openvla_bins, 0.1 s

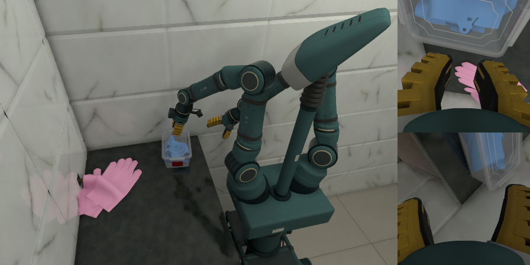R 85 -11 1302, -65 54 54, -76 -54 -37, 71. L -105 -18 1262, -31 68 66, 9 71 -69, 27. Camera 1003, 1 -76 -65

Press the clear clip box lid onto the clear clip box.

128 128 128 128 128 128 206 127 135 140 127 130 125 1
